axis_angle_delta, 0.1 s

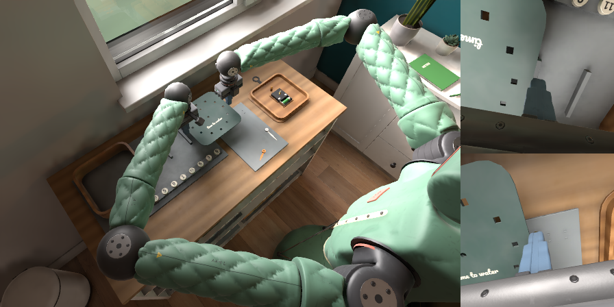R 804 -85 87, 0 -1 -100, -8 -100 1, 0. L 823 143 87, 0 1 -100, 8 100 1, 0. Base. Camera 303 452 968, 32 -36 -88, -73 -69 1

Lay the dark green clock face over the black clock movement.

right position: -1.6 -4.8 0.4; rotation: 0.89 0.40 0.21 0.5
left position: -1.6 -5.5 0.4; rotation: -0.97 0.14 -0.19 0.8; gripper: 0.0
base: 0.0 0.0 0.0
